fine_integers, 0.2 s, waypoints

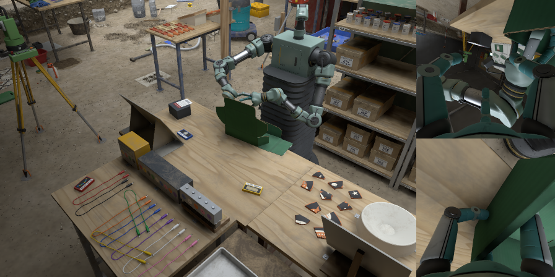R 532 -115 799, 0 2 -100, -9 100 2, 26, tips 0 -1 132, 29 17 148, -20 19 145. L 426 -129 928, 50 -80 -32, 47 57 -67, 95, tips 0 56 147, 48 -28 147, -49 -28 147. Base. Camera 1852 1064 2030, -55 -58 -60, -70 71 -4
53159,-11465,79872,1363,-31352,-250,2578,0,-97,13192,2929,1710,14794,-2035,1892,14533,42647,-12897,92772,2318,20827,-11703,9549,0,5566,14677,4808,-2756,14659,-4860,-2814,14698,0,0,0

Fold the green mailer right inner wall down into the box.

52978,-11679,78816,1396,-31366,2,2531,0,916,12472,3229,466,14767,-1814,532,14276,42822,-14816,91147,2305,20843,-11679,9572,0,5649,14675,4898,-2802,14724,-4909,-2890,14692,0,4,0
